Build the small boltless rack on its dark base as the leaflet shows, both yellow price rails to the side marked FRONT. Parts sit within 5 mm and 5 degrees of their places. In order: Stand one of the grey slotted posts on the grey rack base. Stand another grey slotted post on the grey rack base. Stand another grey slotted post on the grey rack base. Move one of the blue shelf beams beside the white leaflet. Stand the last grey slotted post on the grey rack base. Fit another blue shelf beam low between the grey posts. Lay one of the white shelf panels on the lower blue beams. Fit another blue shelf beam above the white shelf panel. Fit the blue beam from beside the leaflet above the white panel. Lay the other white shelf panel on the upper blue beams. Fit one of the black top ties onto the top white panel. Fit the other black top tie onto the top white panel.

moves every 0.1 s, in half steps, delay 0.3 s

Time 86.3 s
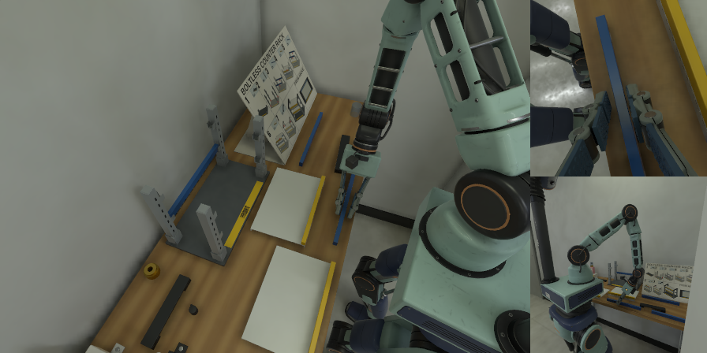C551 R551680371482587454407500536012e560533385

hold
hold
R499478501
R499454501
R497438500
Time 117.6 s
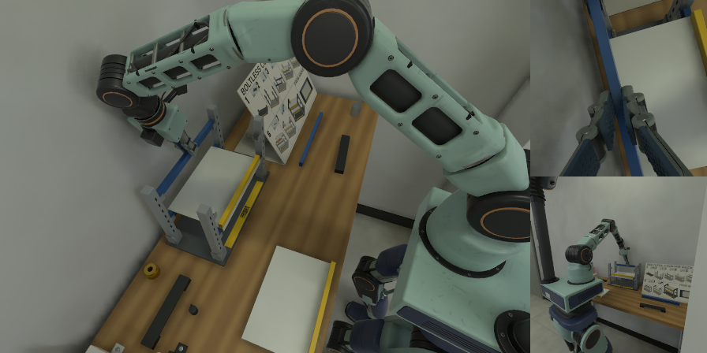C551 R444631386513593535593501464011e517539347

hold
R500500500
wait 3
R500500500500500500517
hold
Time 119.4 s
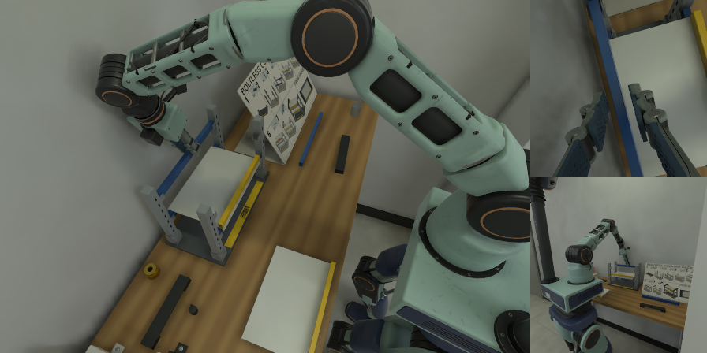C551 R444627386513593535593501464029e518537346

R549452536501500499500
R564460548
R576470560503500497500
R584484565
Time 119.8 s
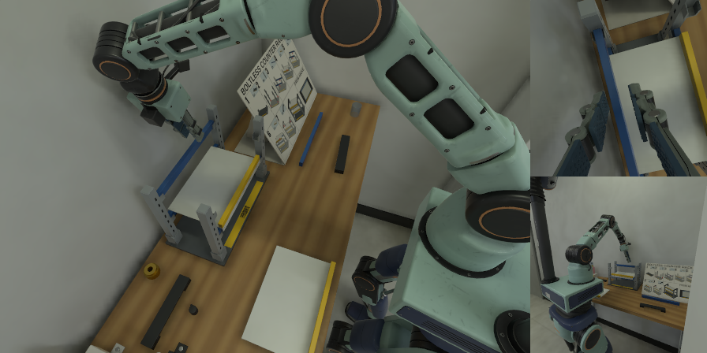C551 R450616391513593535593501464029e525530347

R586496567503500497500
R586510567504500499500
R583520564504500499500
R582530560504502499500
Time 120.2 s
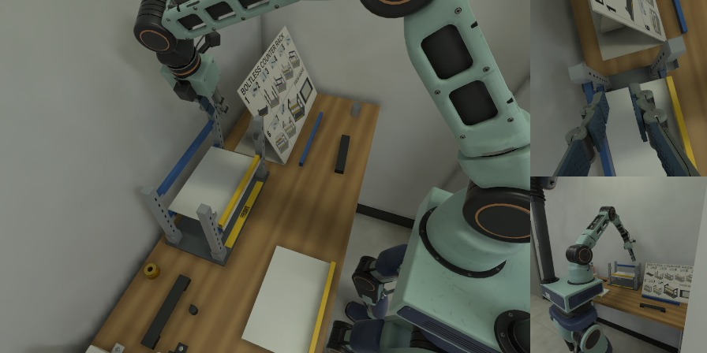C551 R468613405514592537593500464029e537521350

R582538560506502497500
R577544555
R577550555503500497500
R577556555504500499500
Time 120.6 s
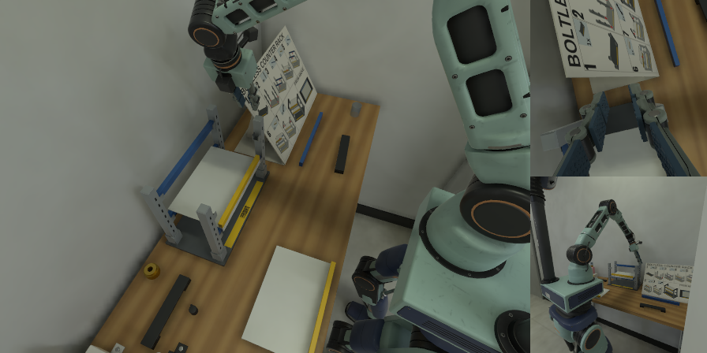C551 R486619419515590540593501464029e544517353

R574558553504500499500
R572558550504500499500
R572558550504500499500
R572560550504500499500
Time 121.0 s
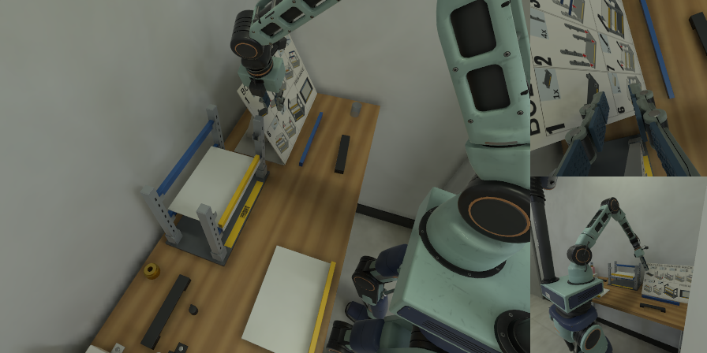C551 R502631431516589542593500464029e548517357

R574560550504500499500
R571556547504498499500
R570552546
R564544543503500500500
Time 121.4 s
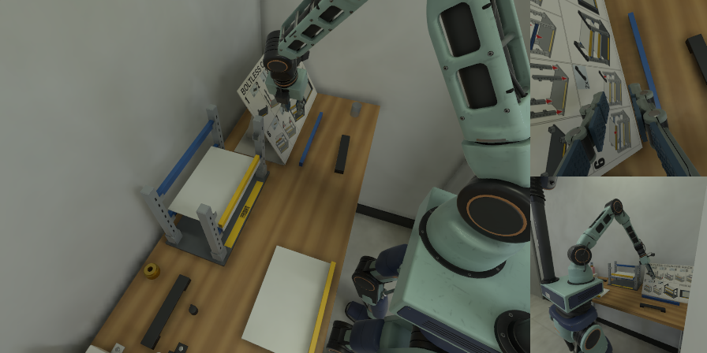C551 R518644442517588545593500464029e548521364

R553534537
R539524523
R527514518
R516506510
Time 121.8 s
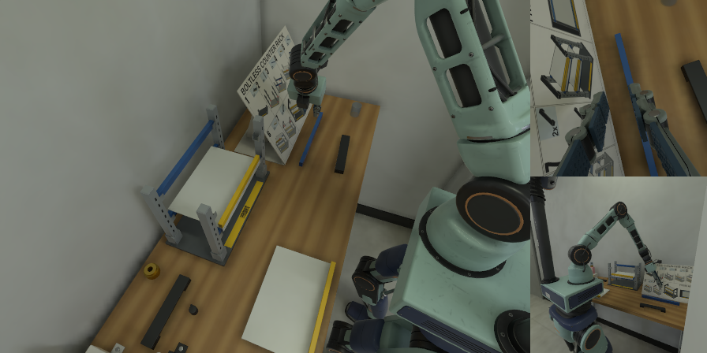C551 R532654451518587546593500464029e548525370

R507502504
hold
hold
hold
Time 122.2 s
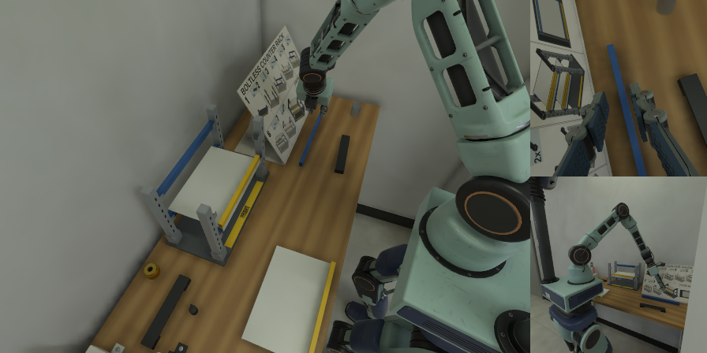C551 R536656453517587547593500464029e549526372

R499520499
R499544496
R497562494
R497566494
R496564493
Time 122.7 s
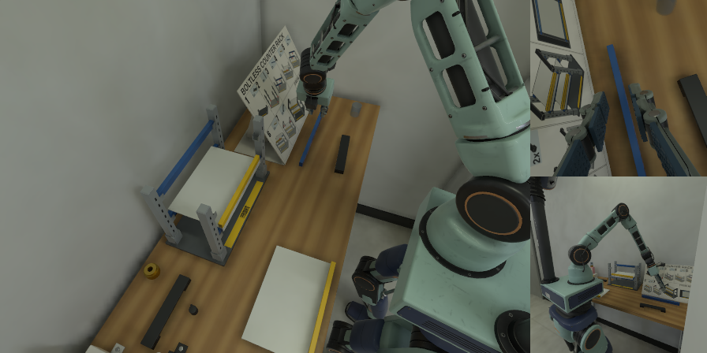C551 R536659453517587547593500464029e546529373

R497556494
R499542496e472532503
R500530497e480522500
R499520499e484516499
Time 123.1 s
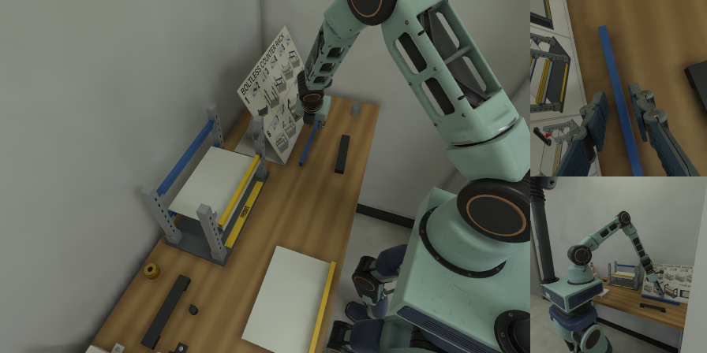C551 R535673452518587546593500464029e537539375

R499514499e487512499
Re494504500
hold
hold
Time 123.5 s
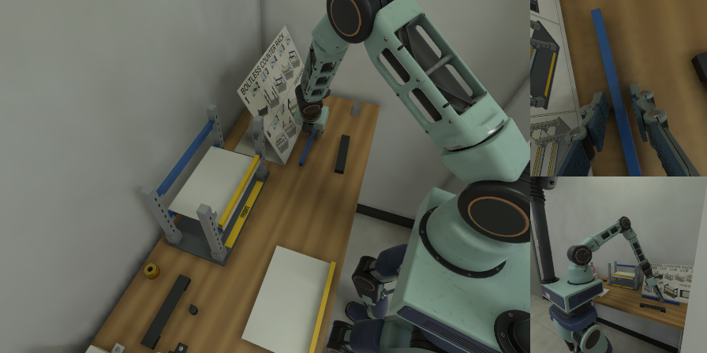C551 R535679451517587547593500464029e533543375

R500502500500498500472
hold
R501500499500500500500
hold
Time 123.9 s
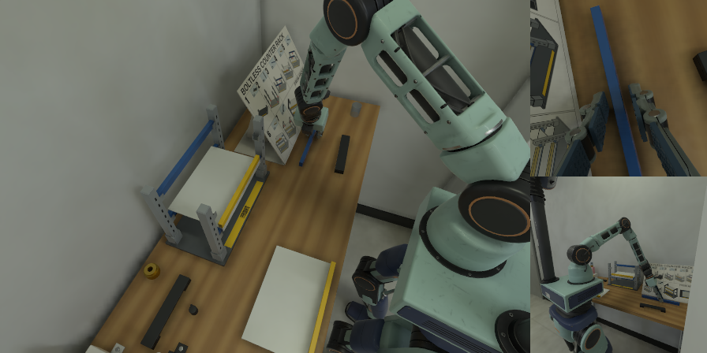C551 R535680451517587547593500464028e533543375

hold
hold
hold
hold
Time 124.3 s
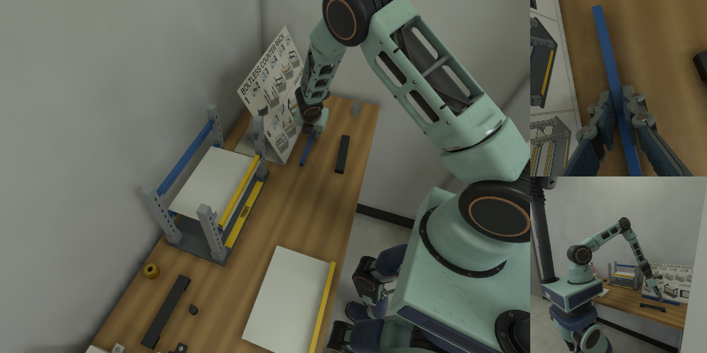C551 R535680451517587547594500465011e533543375

R499476499
R499450499
R499430496
R497424492
R487422476
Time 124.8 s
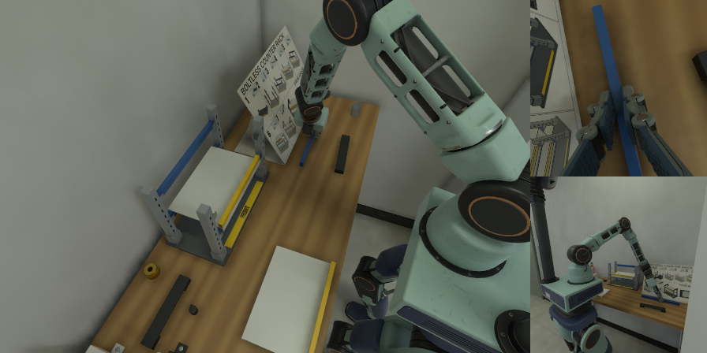C551 R535677451517587547594501465011e536539374

R477422464
R468428447
R461430437
R456432430
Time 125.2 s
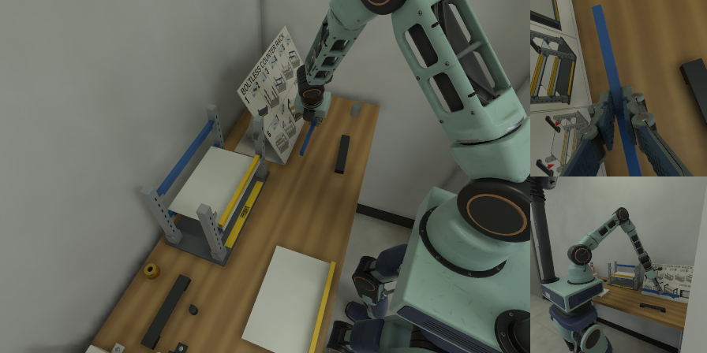C551 R532658446517587547594501465011e545526368

R454438427
R449442423
R449444423
R448446422
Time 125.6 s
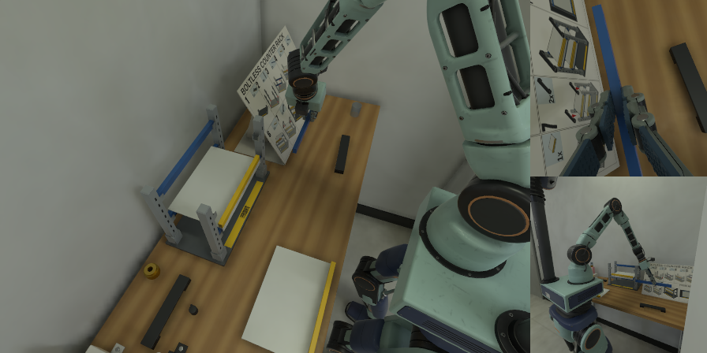C551 R524644434517587547594501465011e549515356

R446448420
R446450420
R446452423
R441452420
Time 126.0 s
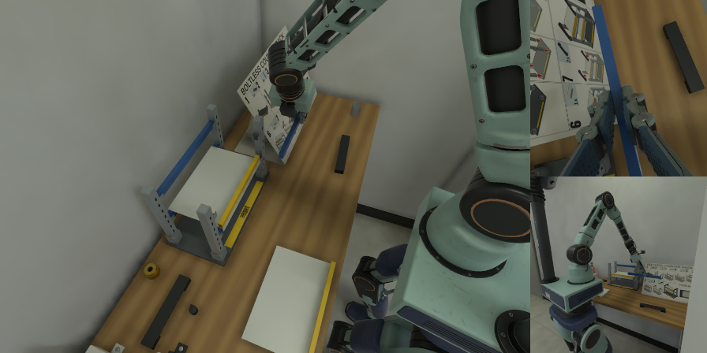C551 R512631414517587547594501465011e552509345

R441452420
R441456423
R438458423
R435464426
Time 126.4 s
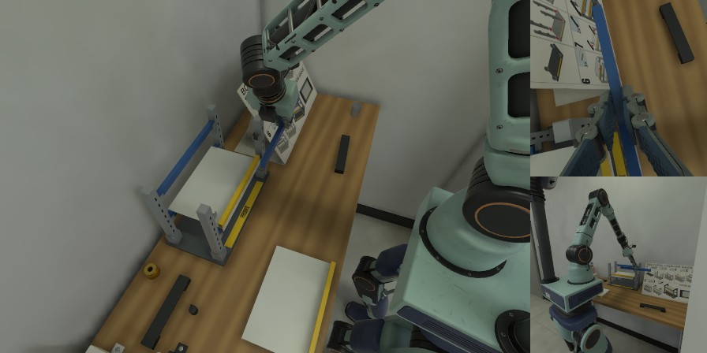C551 R501621399517587547594501465011e553507337

R432472432
R437486442
R444500454
R460508470
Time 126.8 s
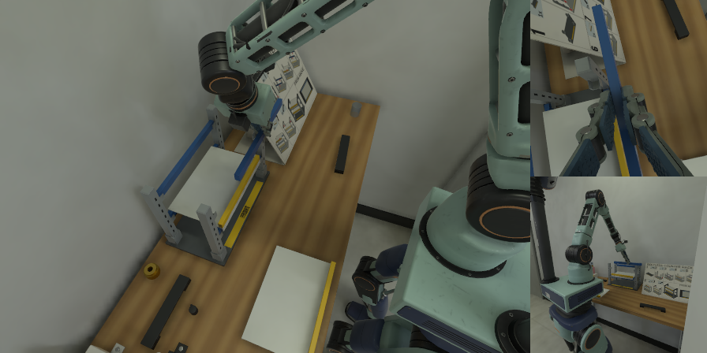C551 R488613383517587547593501464011e549508333

R471508481
R484506490
R493502496
hold
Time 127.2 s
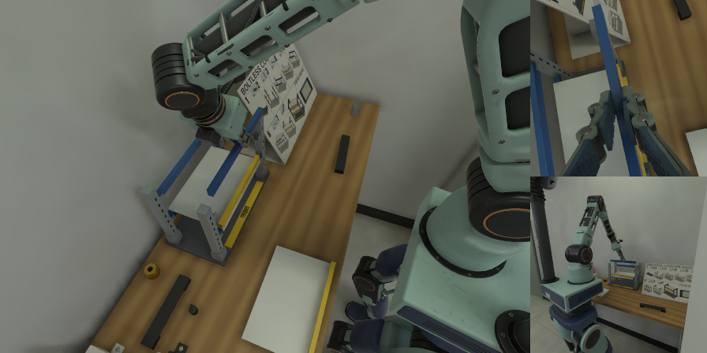C551 R477613374518587547593500464011e542511332

R499500499
hold
hold
R501508501
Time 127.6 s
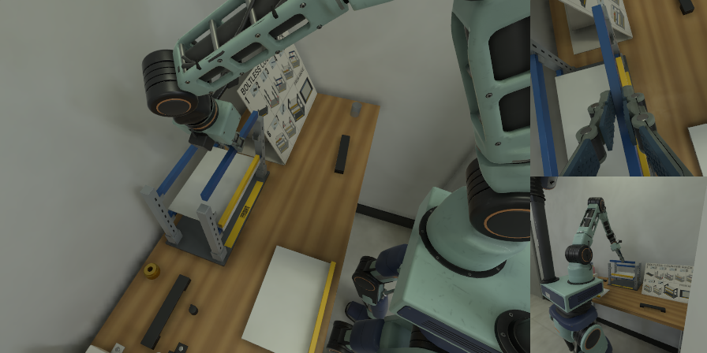C551 R476613373517587547593501464011e542512332

R501514501
R500518503
R499516501
R500518500
R500522500
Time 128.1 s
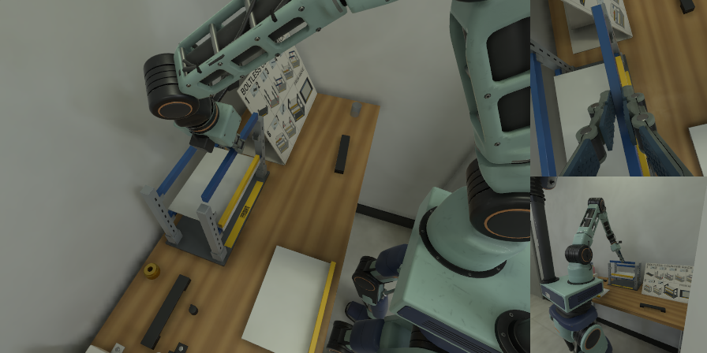C551 R476616373517587547593501464011e540512333

R500528500
R500532500
R500526500
R501520501
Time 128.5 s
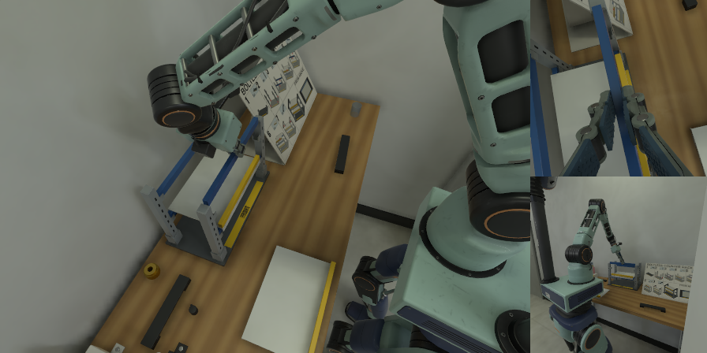C551 R476620373517587547593501464011e538514333

R500514500
R500510500
hold
hold
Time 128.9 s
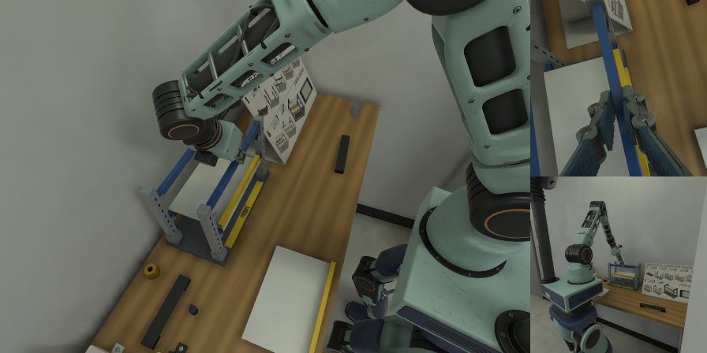C551 R476626373517587547593501464011e536515334

hold
R500502500
R500508500
R500510500
R500510500
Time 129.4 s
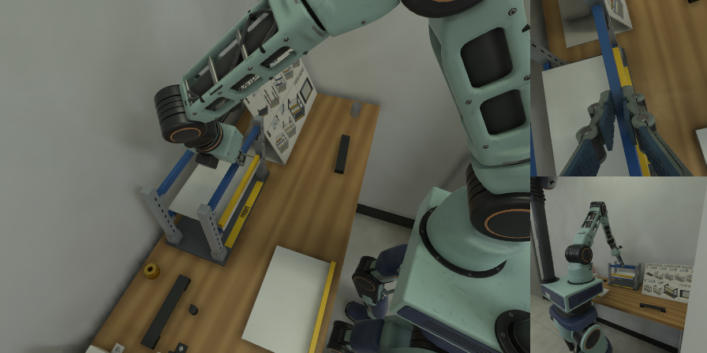C551 R476627373517587547593501464011e536516334

R501510499
R501512499
R500510500
R500508500499500499500
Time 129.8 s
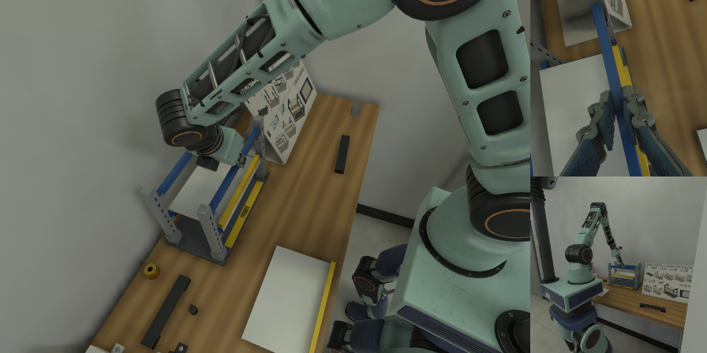C551 R476629373517587547593501464011e535516334

R500508500
R500508500
R500506500
hold
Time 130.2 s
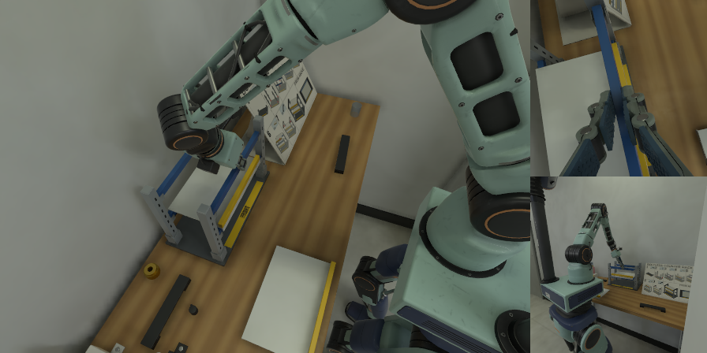C551 R476631373518587546593500464011e534517335

hold
R500500500
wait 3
R500500500500500500517
hold
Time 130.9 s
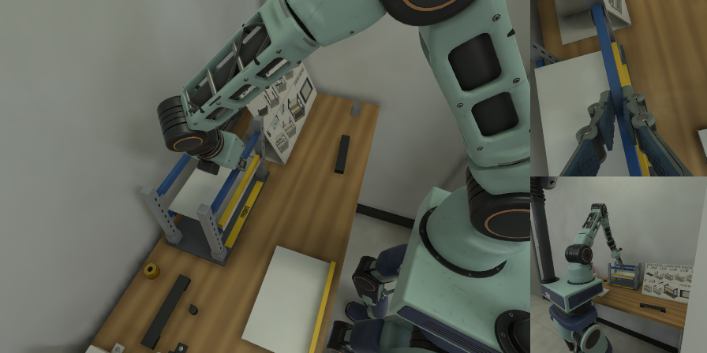C551 R476632373518587546593500464011e533518335

hold
hold
hold
hold
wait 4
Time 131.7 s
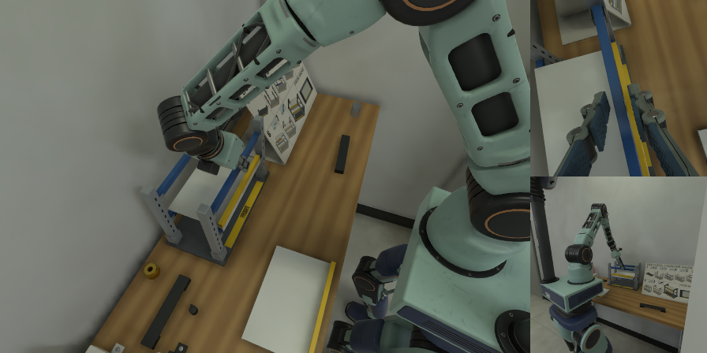C551 R476632373518587546593500464028e533518335

R500480500
R501462499
R506456494
R508460489
R517468477
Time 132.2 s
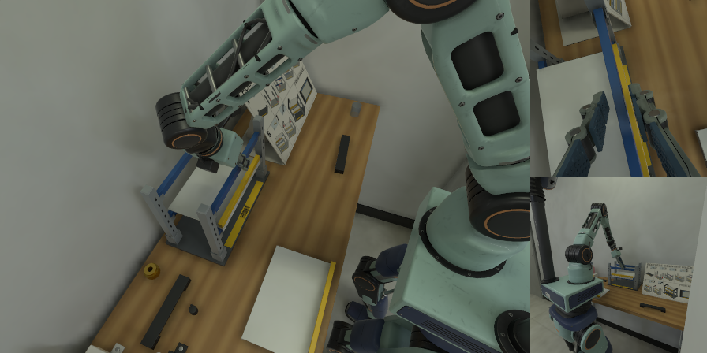C551 R476627373518587546593500464029e535516334

R528480463
R539492446
R547502434
R554514424
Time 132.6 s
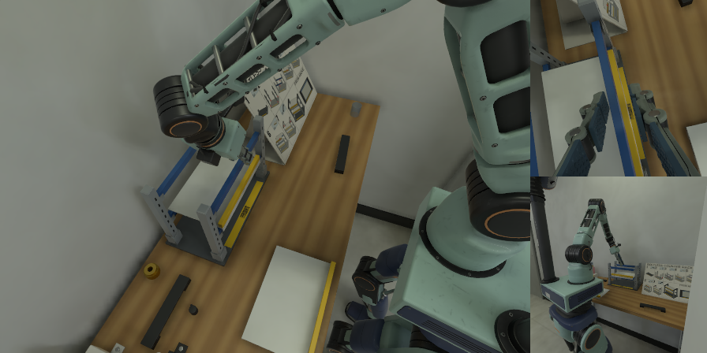C551 R480621368517587546593500464029e541512331

R557524421
R558534420
R555538423
R554544424
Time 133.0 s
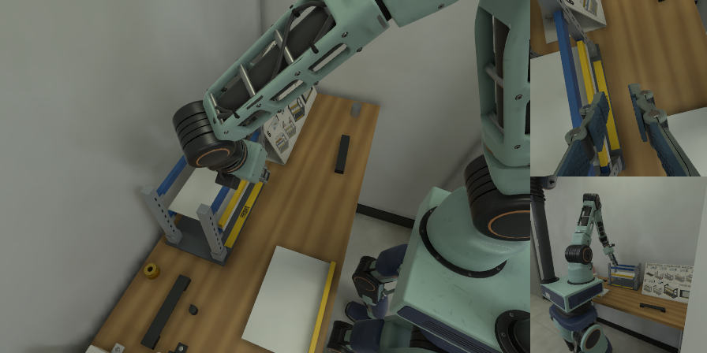C551 R491623352517587547593501465029e548507325

R553548426
R551550430500500500500
R551552427
R553552426
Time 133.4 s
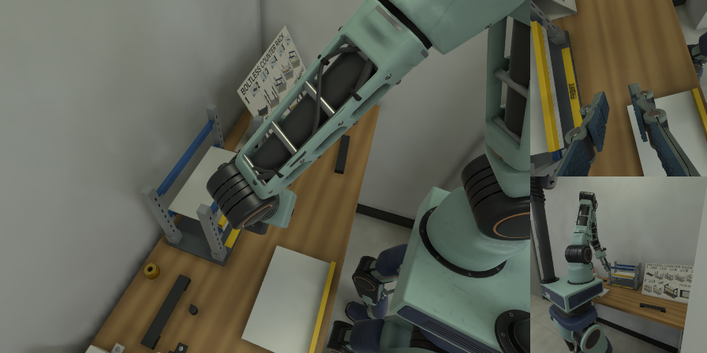C551 R503633336517587547594501465029e548507320

R551548427
R551546427
R548540433
R543532441
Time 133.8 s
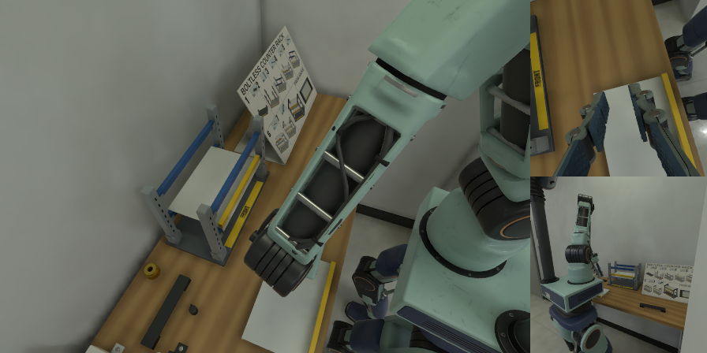C551 R514644320517587547594501465029e543510313

R539526448
R528518463
R518512476
R510506487
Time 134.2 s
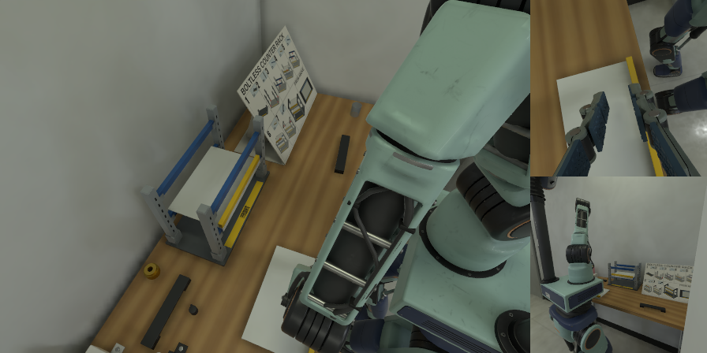C551 R524651306517587547594501465029e539513306

R504502493
hold
hold
hold
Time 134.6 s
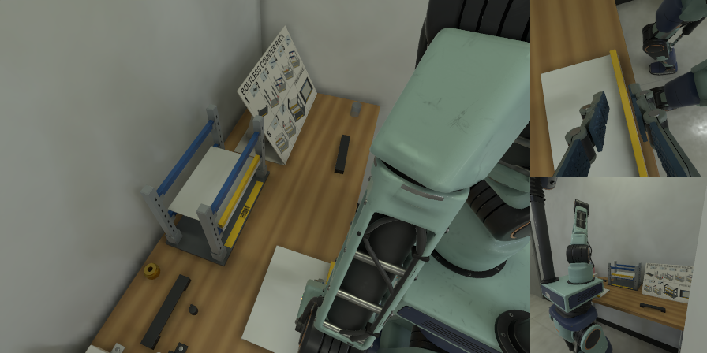C551 R527653303517587547594501465029e538514304

R499520499
R499542496
R497560492
R496566490
R497566492
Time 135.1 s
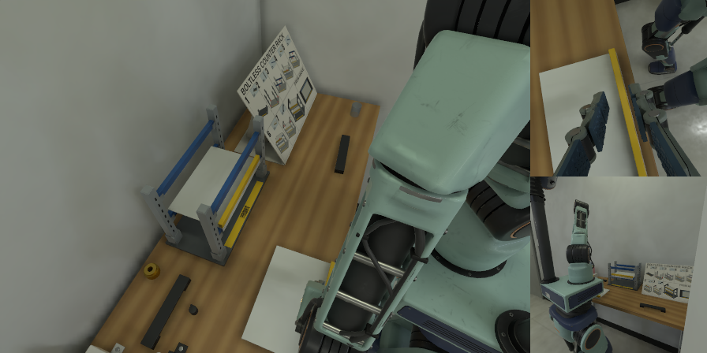C551 R526656302517587546594500465029e534517302

R497556494
R499544496
R499530496
R499520496
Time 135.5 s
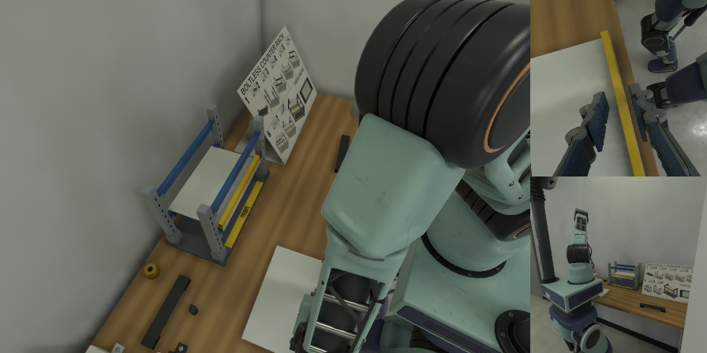C551 R526670300518587547593500464029e524528295

R500512497
R500506500
hold
hold
